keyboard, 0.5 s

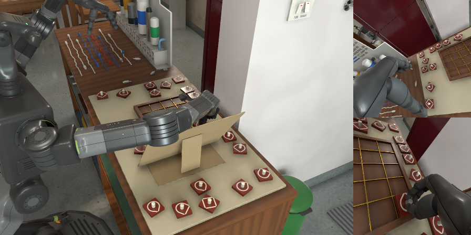R 118 862 1078, -12 99 6, 32 -2 95, 4, tips 15 37 124, 24 56 125, 6 55 125, -10 43 56, -22 42 51. L -297 513 1245, 0 100 0, -77 0 -63, 96, tips 15 12 123, 21 -106 124, 4 -106 125, -13 -107 122, -28 -104 102. Base. Camera 926, 1 61 79, 100 -1 0

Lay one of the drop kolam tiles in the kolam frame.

R> a4 f9 w1 k3 l6 x4 thumb 1 5 -3 index -1 -3 -1 middle 0 -2 -1
